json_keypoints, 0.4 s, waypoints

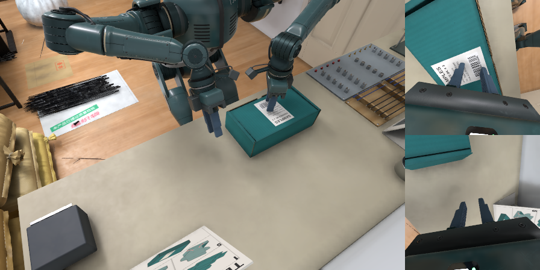R 472 -220 145, 47 0 -88, 88 0 47, 28. L 433 21 92, 1 0 -100, -82 57 -1, 36. Base. Camera 819 -449 666, -53 29 -80, 50 87 -1
{"right": {"points": [415.6, -220.5, 250.7, 451.1, -220.1, 133.5, 493.7, -220.3, 156.4]}, "left": {"points": [432.0, 20.7, 212.0, 409.6, 36.7, 91.8, 455.7, 4.4, 92.1]}, "base": [0.0, 0.0, 0.000]}

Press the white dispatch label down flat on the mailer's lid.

{"right": {"points": [416.0, -220.6, 250.5, 451.4, -220.2, 133.3, 494.1, -220.4, 156.2]}, "left": {"points": [432.4, 44.9, 261.5, 409.3, 63.2, 141.3, 456.9, 26.4, 141.6]}}
